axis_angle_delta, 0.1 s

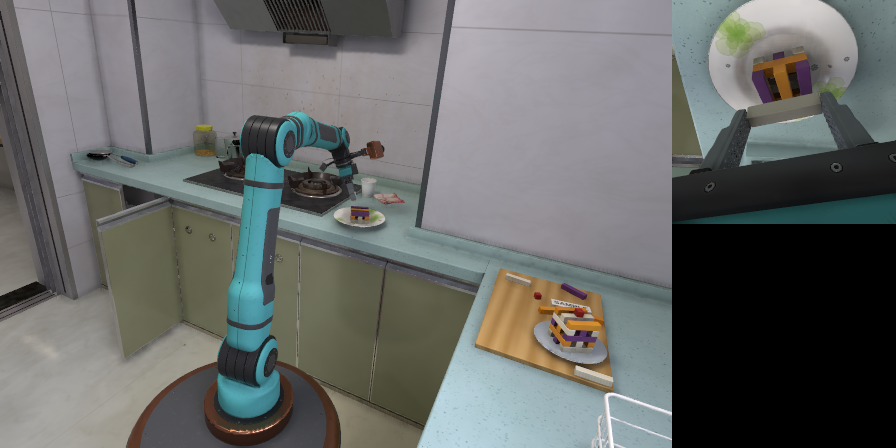R 761 -11 498, 14 -31 -94, 91 41 0, 71. Base. Camera -697 -561 1030, 85 36 -39, 41 -91 6

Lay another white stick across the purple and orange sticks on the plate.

position: 0.1 -0.1 -2.4; gripper: 6.9
base: 0.0 0.0 0.0
